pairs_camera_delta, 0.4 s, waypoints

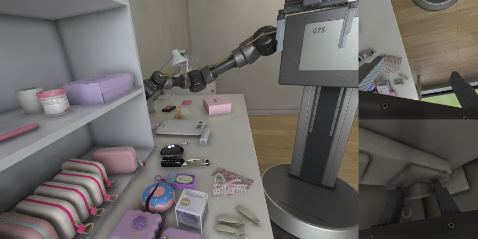R -284 10 774, -64 72 -27, -73 -68 -10, 48. L 306 -178 418, 10 92 37, 75 18 -64, 110. Camera 368, -10 -92 -38

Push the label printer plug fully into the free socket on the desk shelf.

R: position x=-2 y=+2 z=-5 rotation rx=-1.1 ry=-1.4 rz=+0.1 grip=-10 | L: position x=+0 y=+3 z=-3 rotation rx=+0.2 ry=+0.2 rz=+0.0
